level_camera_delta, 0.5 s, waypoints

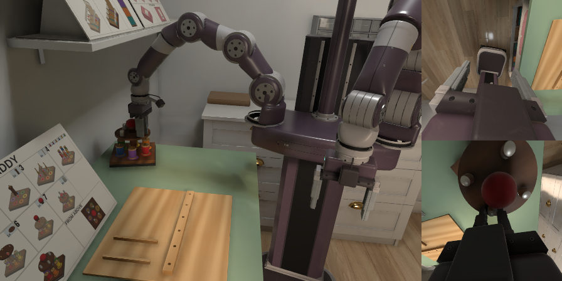R -249 471 1116, 0 100 0, 23 0 97, 25. L 297 395 558, 0 100 0, -93 0 36, 94. Base. Camera 1377, 2 41 91, 100 -4 0

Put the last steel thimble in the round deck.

R510475495500499501500 L501500499500500500500 B500500500
